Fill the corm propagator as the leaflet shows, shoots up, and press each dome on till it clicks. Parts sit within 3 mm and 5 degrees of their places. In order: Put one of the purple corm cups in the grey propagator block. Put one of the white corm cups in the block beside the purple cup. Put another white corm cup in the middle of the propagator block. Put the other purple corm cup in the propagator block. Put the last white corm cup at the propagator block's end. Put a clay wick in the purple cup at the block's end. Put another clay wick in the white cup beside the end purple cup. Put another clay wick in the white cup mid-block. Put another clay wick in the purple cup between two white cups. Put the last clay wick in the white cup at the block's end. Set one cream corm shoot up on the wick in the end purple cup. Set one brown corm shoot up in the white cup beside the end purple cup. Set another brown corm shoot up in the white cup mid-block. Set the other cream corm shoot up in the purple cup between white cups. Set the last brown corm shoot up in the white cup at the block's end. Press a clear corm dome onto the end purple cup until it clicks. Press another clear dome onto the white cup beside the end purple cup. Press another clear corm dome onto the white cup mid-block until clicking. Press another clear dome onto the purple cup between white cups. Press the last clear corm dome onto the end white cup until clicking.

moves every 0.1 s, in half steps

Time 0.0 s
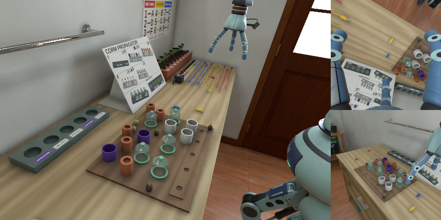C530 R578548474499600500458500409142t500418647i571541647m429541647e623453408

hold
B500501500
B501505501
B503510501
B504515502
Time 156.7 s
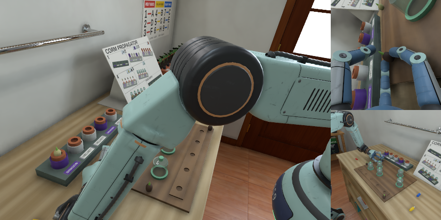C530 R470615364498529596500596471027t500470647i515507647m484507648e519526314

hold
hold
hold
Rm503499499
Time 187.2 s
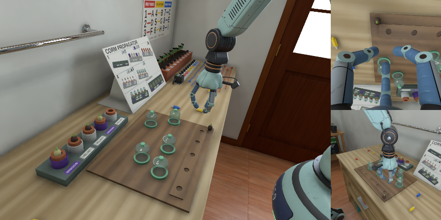C530 R552593422497600501425499434031t500477646i520512646m480512647e578463372

R567520510
R540526506
R518528503
R504518501
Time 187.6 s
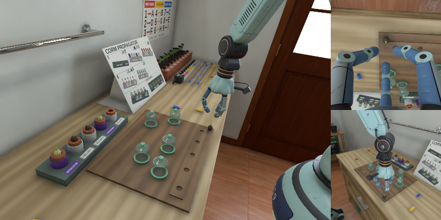C530 R562598423497600501425499434031t500477646i520512646m480512647e580464376

hold
hold
R500514500
R498532500
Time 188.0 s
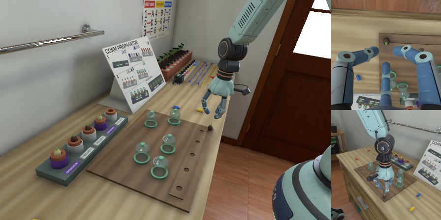C530 R562599424498600502425499434031t500477646i520512646m480512647e580465377

R498546498
R500552500
R500550500
R500542500
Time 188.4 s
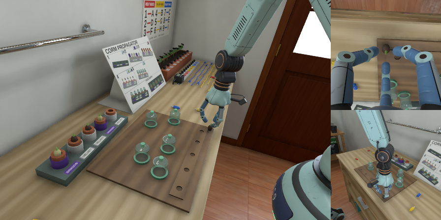C530 R561610424498600501425499434031t500477646i520512646m480512647e576471384

R500532498
R500522500
R500512500
hold
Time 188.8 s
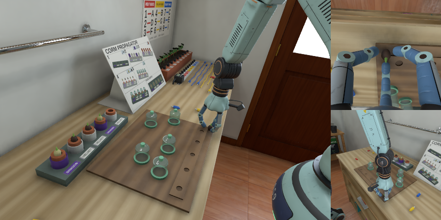C530 R561615423498600502425499434031t500477646i520512646m480512647e575475387

hold
hold
Rt500504500i497498500m504498500
hold
Rt500504500i497498500m504497500
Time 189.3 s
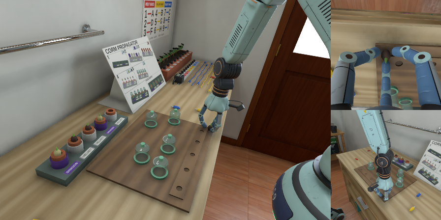C530 R561615423498600502425499434025t500480646i518510646m483510647e575475387

Rt500504500i496498500m504497500
Rt500504500m504497500
Rt500504500i496498500m504498500
Rt500504500i496498500m505498500
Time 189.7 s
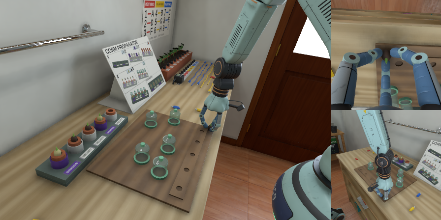C530 R561615423498600502425499434017t500484646i515509647m486508647e575475387

Rt500499500i501500500m505498500
Rt500502499i497498498m504498498
Rt500505497i493496496m507496495
Rt500507497i491496496
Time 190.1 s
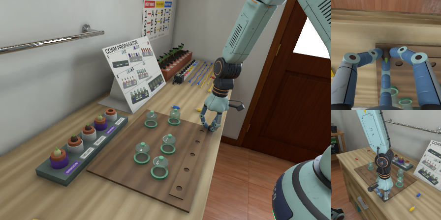C530 R561615423498600502425499434015t500484646i515508646m488507646e575475387

hold
Rt500505498
Ri492495497m506496497
R500490500t500505498
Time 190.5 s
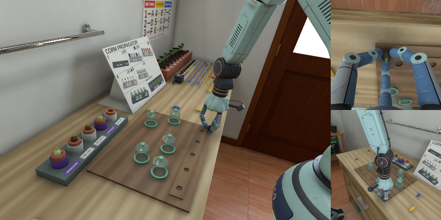C530 R561615423498600502425499434014t500485646i514508646m488507646e575475387

R500474500
R500452500i492495496m507496497
R502432500t500506497m508496496
R494426501i492495495
